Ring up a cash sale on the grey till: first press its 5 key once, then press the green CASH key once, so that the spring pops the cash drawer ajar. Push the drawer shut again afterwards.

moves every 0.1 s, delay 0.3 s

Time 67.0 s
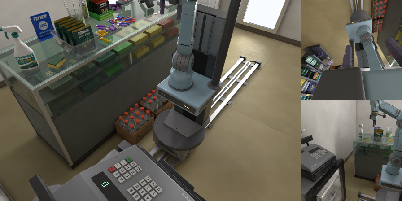C544 R530598466500600500424500565072e552591530

hold
B503500502
B511500506
B523500512
B534500519
B543499524
B551498529
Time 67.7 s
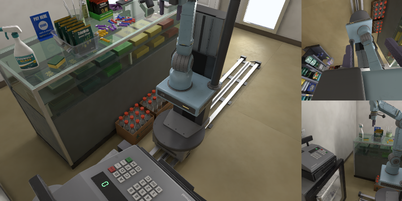C544 R528598462500600500423500564072e549591527

B557497532
B561495534
B564494536
B563492535
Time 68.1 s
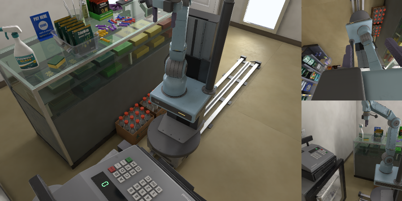C544 R520598441500600500417500556072e536591510

B558490533
B554490532
B548490529
B540491524
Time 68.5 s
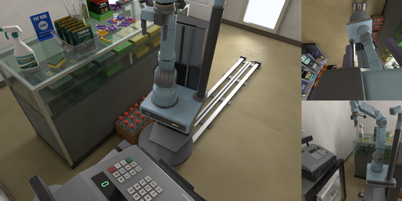C544 R511598421500600500412500548072e520591488

B532492519
B521494513
B512497507
hold
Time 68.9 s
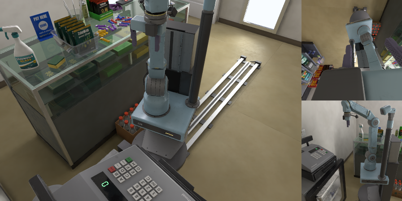C544 R505598405500600500409500542072e509591473

hold
hold
hold
hold
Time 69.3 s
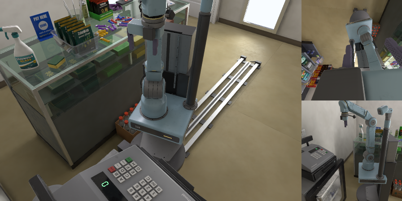C544 R505598403500600500409500540072e507591471

hold
R499507488498501501460
R499515475496503501460
R499522463494504501460
R498524457492505502460
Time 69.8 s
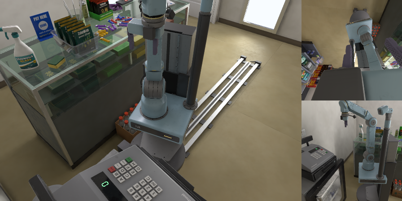C544 R504599401499600499409500541071e507591470

R497526453492505502460
R497528452492506502466
R497528453491506503500
R497528452491505503500
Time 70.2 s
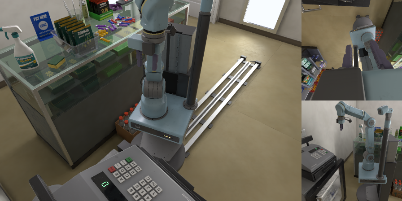C544 R504609383496599490412502547020e506591463

R497528453492505502500
R497528453491506502500
R497528454491505503500
R497528455492505503500
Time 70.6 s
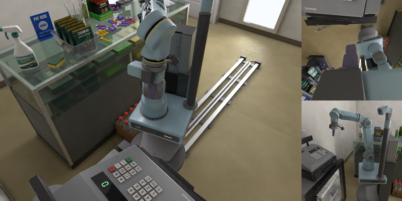C544 R502620365492598480415504552000e505593452

R496530454492505502500
R495530455492505502500
R495531455491506503500
R496532456491506503500
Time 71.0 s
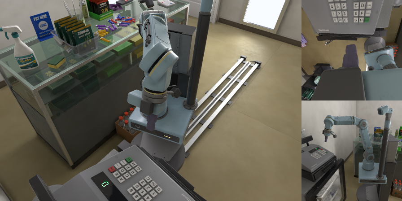C544 R501632345486594469419508558000e505595440

R495532460492505503500
R494530465493504503500
R495524476494503502500
R496517487496502501500
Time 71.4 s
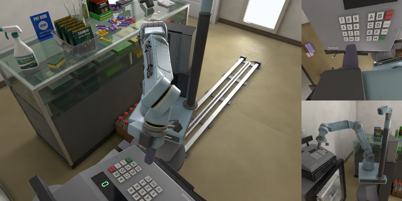C544 R499646326480589459424512564000e505601426

R497510494498501501500
R499505497
hold
hold
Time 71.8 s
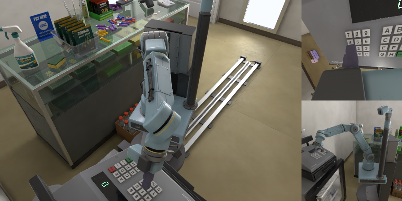C544 R497655317476585454426515566000e506603421

R498510502
R497519502
R496520500
R496517498
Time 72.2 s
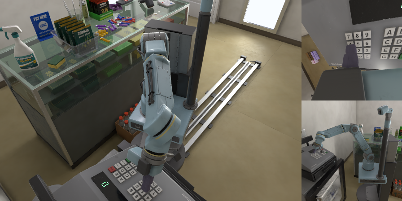C544 R497656317476585453426515566000e506604421

R499503500
R502489504
R501482513
R498480524
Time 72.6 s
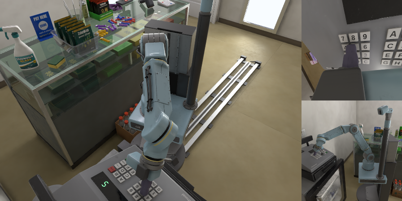C544 R496663317476585453426515566000e505604420

R489489537
R483500545
R480506547
R481507544
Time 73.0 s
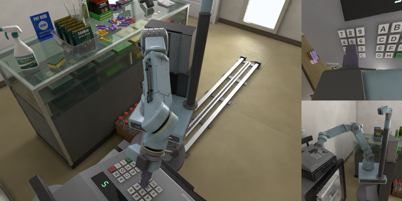C544 R495657325476585453426515566000e505599431

R486506533
R492503519
R496503509
R498501505
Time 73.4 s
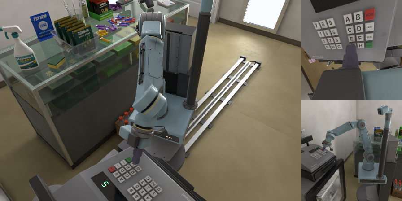C544 R487659344476585453426515566000e504594447

hold
hold
hold
R498508498
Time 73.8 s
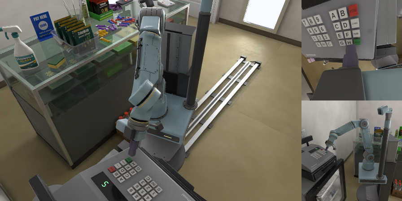C544 R485660348476585454426515566000e504593449

R496517497
R495520496
R496516497
R499503500
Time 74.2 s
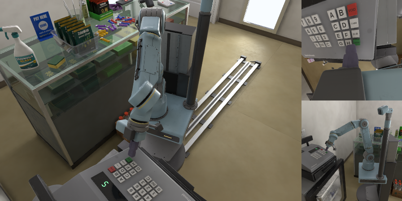C544 R484665347476585454426515566000e504594447

R504489503
R514483508
R525485513
R537496518
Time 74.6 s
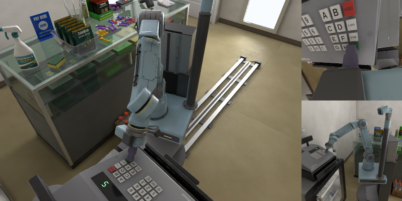C544 R484665347476585454426515566000e503594447

R545508521
R549516522
R550518522
R549518521
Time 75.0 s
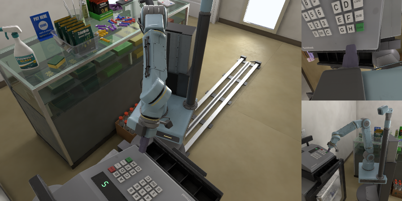C544 R499663354476585453426515566000e507592454

R548518521
R548519522
R544518520501500499500
R537515517
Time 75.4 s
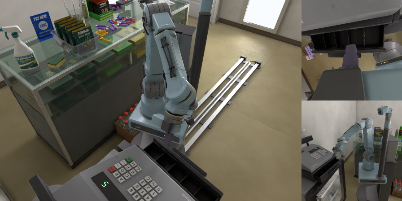C544 R520671364476585453426515566000e510592457

R527510512
R513505506
hold
R500500500
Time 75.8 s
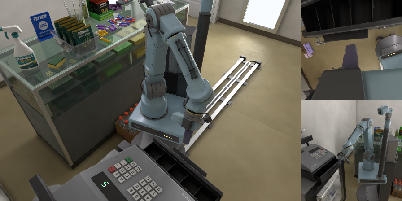C544 R536677371476585454426515566000e513592455

hold
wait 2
R503512500
R506524500
R505531498
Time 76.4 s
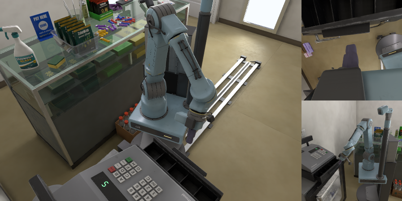C544 R537677371476585454426515566000e513592455

R501530495
R495522490
R489513486
R484505485
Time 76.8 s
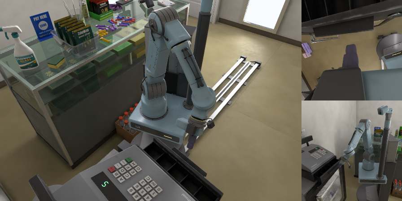C544 R539690370476585454426515566000e516594446

R484501485
R483500485
R483500484
R484500485
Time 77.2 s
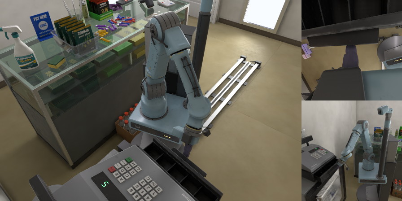C544 R533693364476585454426515566000e515596441

R486500487
R488500488
R489500489
R490500490
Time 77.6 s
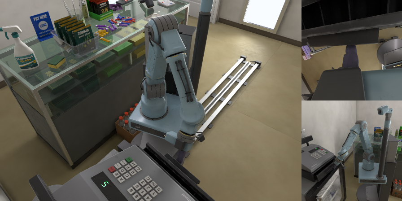C544 R526693358476585454426515566000e514596438

R491500492
R494499495
hold
hold
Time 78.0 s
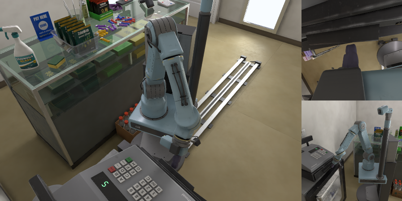C544 R522693354476585454426515566000e512597436

R508498508
R518494517499501501540
R527485525500500501540
R530477527500500500540
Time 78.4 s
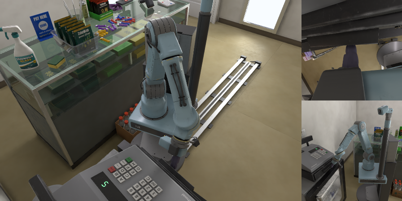C544 R524692356476585454426515566000e513597437

R527470525500500500540
R523466521500500500540
R516471515500500500536
R512479511
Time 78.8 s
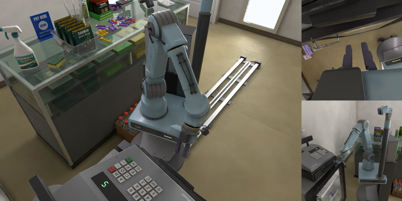C544 R536681366476585453426515566043e514594447

R506490505
hold
hold
hold
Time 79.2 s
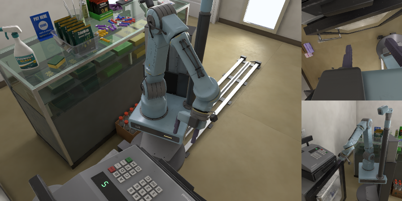C544 R540674371476585453426515566072e513592454

hold
hold
hold
hold
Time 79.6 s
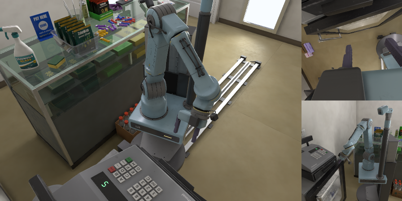C544 R540674370476585453426515566072e513592454

hold
hold
hold
hold
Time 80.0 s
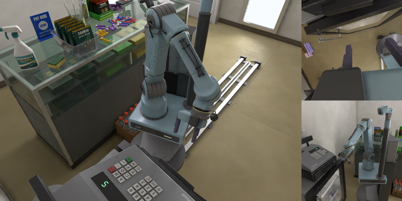C544 R540674370476585453426515566072e513592454

done
